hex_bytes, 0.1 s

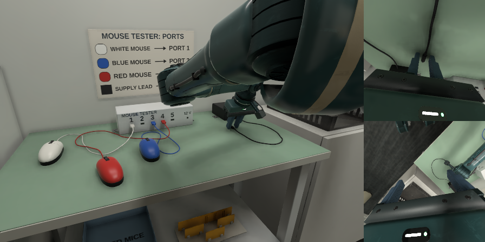R 375 -35 562, 0 100 0, -98 0 17, 110. L 201 310 760, -12 91 40, -95 1 -30, 24. Base. Camera 327, 0 36 93, 100 0 0

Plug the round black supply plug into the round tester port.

8008008008008008000008007FB809800800800C75800800800
